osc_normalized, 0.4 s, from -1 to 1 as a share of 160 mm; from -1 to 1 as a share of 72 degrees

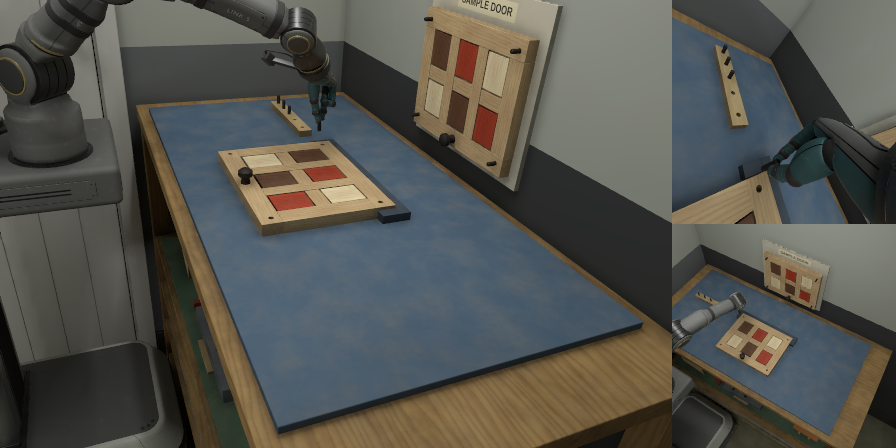R 584 -80 89, 0 1 -100, 83 57 0, 0, tips 13 29 105, 14 45 106, 5 37 56. Base. Camera 154 -1141 482, 36 79 -49, 92 -38 6

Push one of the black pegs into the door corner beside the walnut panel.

[-0.004, -0.048, -0.045, 0.006, -0.002, -0.017, 1.00, 0.000, 0.000, 0.000, 0.000, 0.000, 0.000, 0.000, 0.000, 0.000, 0.000, 0.000, 0.000]
